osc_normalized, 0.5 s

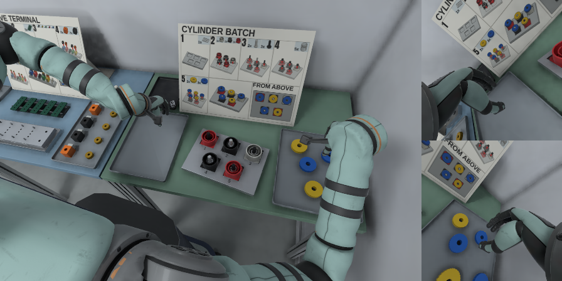R 465 -448 122, 0 0 -100, 99 -16 0, 32, tips 13 17 105, 20 62 106, 6 62 105. L 459 54 84, 0 0 -100, -100 -6 0, 37, tips 12 -15 104, 20 -64 105, 6 -64 105. Base. Camera 74 -296 661, 50 24 -83, 32 -94 -8

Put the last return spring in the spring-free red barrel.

[0.000, 0.000, 0.000, 0.000, 0.000, 0.000, 0.19, 0.000, 0.000, 0.000, 0.000, 0.000, 0.000, 0.000, 0.000, 0.000, 0.611, 0.188, -0.096, 0.006, -0.001, -0.043, 0.09, 0.000, 0.000, 0.000, 0.000, 0.000, 0.000, 0.000, 0.000, 0.000, 0.000, 0.000, 0.000]
